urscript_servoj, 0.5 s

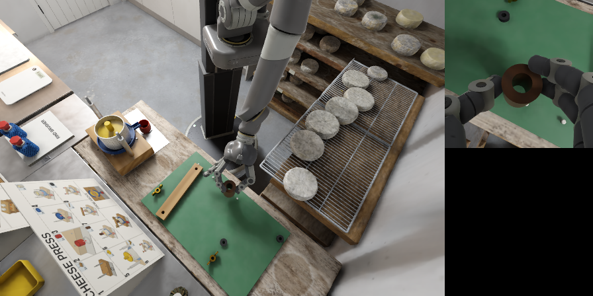R joints -4 42 -15 129 32 -36 107, 597 -185 93, 56 -41 -72, -60 -80 0, 39, tips 0 -29 175, 30 19 175, 0 33 178, -30 105 172. Torso joints 906. Base. Camera 827 -331 856, -44 19 -88, 31 95 5
servoj([-0.0672, 0.7306, -0.2663, 2.2574, 0.5671, -0.6201, 1.8703])
rq_move(190)
set_thumb([0.000, -0.029, 0.175])
set_index([0.030, 0.019, 0.175])
set_middle([0.000, 0.033, 0.178])
set_ring([-0.030, 0.105, 0.172])
set_torso([0.906])
set_base([0.000, 0.000, 0.0000])

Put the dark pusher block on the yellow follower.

servoj([0.0337, 0.5621, -0.3279, 2.3972, 0.5101, -0.5938, 1.8527])
rq_move(215)
set_thumb([0.000, -0.018, 0.172])
set_middle([0.000, 0.015, 0.174])
set_ring([-0.030, 0.108, 0.170])
set_base([0.000, 0.000, -0.0001])
